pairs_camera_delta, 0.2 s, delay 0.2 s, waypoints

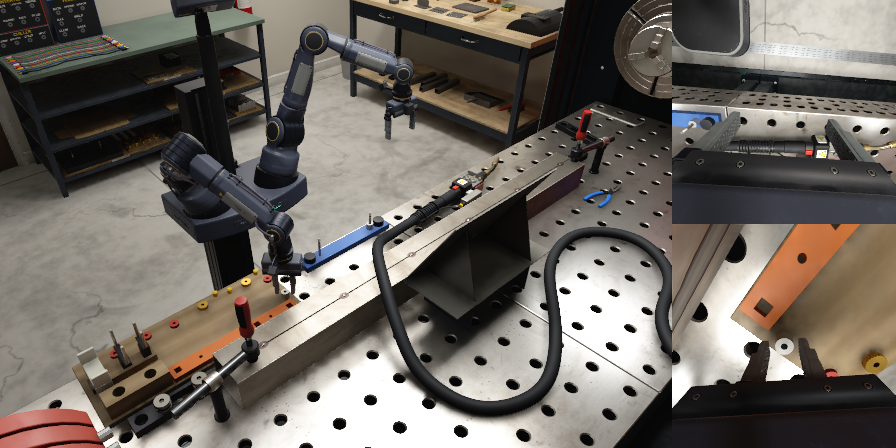R -149 191 1596, 3 81 59, -100 -3 8, 36. L 232 -336 1958, 2 81 59, 77 -39 50, 110. Base. Camera 1988, -2 -81 -59

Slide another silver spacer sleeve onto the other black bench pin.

R: position x=+0 y=+10 z=+8 rotation rx=-0.1 ry=+0.5 rz=+0.4 | L: position x=+0 y=+0 z=+0 rotation rx=+0.1 ry=-0.1 rz=+0.0 | base forward=+0 left=+0 turn_left=+0.0
